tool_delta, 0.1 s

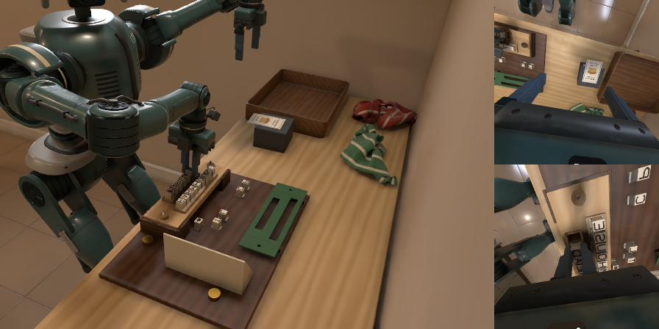R -115 619 892, -6 100 -4, 92 4 -39, 17. L 23 380 1169, 0 100 0, 38 0 92, 110. Base. Camera 715, 3 55 83, 100 -6 0

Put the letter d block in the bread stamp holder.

R499500505497505500483 L500500500 B500500500
